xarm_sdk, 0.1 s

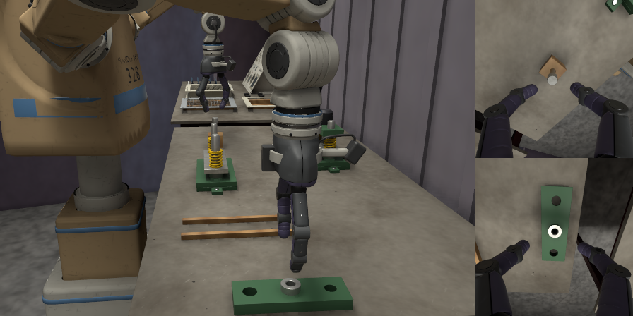R 340 -498 85, -1 1 -100, -4 -100 -1, 68, tips 0 -43 146, 0 42 146. L 290 278 126, 0 0 -100, -77 -64 0, 46, tips 0 31 146, 0 -31 146. Base. Camera 214 -995 360, 11 95 -30, 99 -11 0
right.set_servo_cartesian([339.6, -498.2, 85.1, -179.7, 0.8, -2.4])
right.set_gripper_position(457)
right.move_thumb(0.0, -42.7, 146.3)
right.move_index(0.0, 41.7, 146.3)
left.set_servo_cartesian([290.3, 278.3, 125.9, -179.8, 0.0, -50.1])
left.set_gripper_position(309)
left.move_thumb(0.0, 31.4, 145.8)
left.move_index(0.0, -31.1, 146.2)
base.move(0.0, 0.0, 0.0)

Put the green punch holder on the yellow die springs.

right.set_servo_cartesian([340.8, -501.5, 58.3, -180.1, 0.3, -2.5])
right.set_gripper_position(458)
right.move_thumb(0.0, -42.8, 146.3)
right.move_index(0.0, 41.7, 146.4)
left.set_servo_cartesian([290.4, 278.3, 125.9, -179.8, 0.0, -50.1])
left.set_gripper_position(310)
left.move_thumb(0.0, 31.8, 145.7)
left.move_index(0.0, -31.6, 146.1)
base.move(0.0, -0.1, 0.0)
